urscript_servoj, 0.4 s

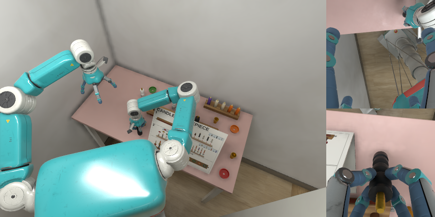R joints 79 49 -91 117 79 -72 75, 368 -160 136, 0 0 -100, 98 18 0, 23, tips 0 -17 123, 17 0 123, 0 19 123, -20 0 123. L joints 117 23 -69 67 -66 104 -16, 419 -23 485, 0 0 -100, 0 -100 0, 126, tips 0 73 123, 73 0 123, 0 -73 123, -73 0 123. Torso joints 548. Base. Camera -189 -175 1177, 53 -13 -84, -24 -97 0
servoj([1.3719, 0.8521, -1.5814, 2.0417, 1.3850, -1.2492, 1.3122]) # right
rq_move(208) # right
set_thumb([0.000, -0.017, 0.123]) # right
set_index([0.017, 0.000, 0.123]) # right
set_middle([0.000, 0.019, 0.123]) # right
set_ring([-0.020, 0.000, 0.123]) # right
servoj([2.0420, 0.4053, -1.2097, 1.1768, -1.1498, 1.8128, -0.2864]) # left
rq_move(0) # left
set_thumb([0.000, 0.073, 0.123]) # left
set_index([0.073, 0.000, 0.123]) # left
set_middle([0.000, -0.073, 0.123]) # left
set_ring([-0.073, 0.000, 0.123]) # left
set_torso([0.548])
set_base([0.000, 0.000, 0.0000])

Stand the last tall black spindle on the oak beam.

servoj([1.4950, 0.9256, -1.4968, 1.9017, 1.6119, -1.3266, 0.8081]) # right
rq_move(237) # right
set_thumb([0.000, 0.003, 0.112]) # right
set_index([-0.011, 0.000, 0.105]) # right
set_middle([0.000, -0.011, 0.105]) # right
set_ring([0.007, 0.000, 0.106]) # right
servoj([2.0425, 0.4054, -1.2097, 1.1744, -1.1499, 1.8134, -0.2879]) # left
set_base([0.000, 0.000, 0.0002])
